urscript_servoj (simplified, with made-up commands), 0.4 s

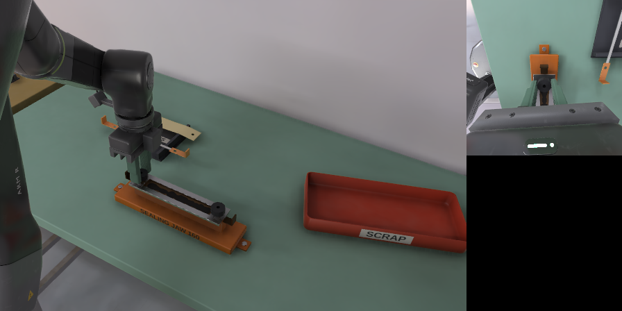R joints 33 28 97 0 54 109, 380 -286 81, 0 0 -100, 62 -78 0, 27. Torso joints 373. Camera -251 -117 666, 66 -40 -64, -48 -88 6
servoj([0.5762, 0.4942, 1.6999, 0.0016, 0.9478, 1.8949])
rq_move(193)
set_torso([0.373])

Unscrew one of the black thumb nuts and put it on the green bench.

servoj([0.5763, 0.4937, 1.6935, -0.0002, 0.9569, 1.0250])
rq_move(218)
